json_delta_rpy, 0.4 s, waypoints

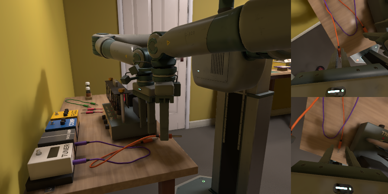R 457 12 67, -1 0 -100, 0 -100 0, 50. L 488 173 110, 0 0 -100, -55 -84 0, 12. Base. Camera 798 628 377, -46 -85 -26, -87 49 -3

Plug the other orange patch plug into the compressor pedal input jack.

{"right": {"position": {"x": 2.3, "y": -2.4, "z": -55.1}, "rotation": {"roll": 0.2, "pitch": -0.6, "yaw": -4.5}, "grip": 0.21}, "left": {"position": {"x": 0.1, "y": -0.2, "z": -0.1}, "grip": 0.00}, "base": {"forward": 0.1, "left": 0.0, "turn_left": 0.0}}
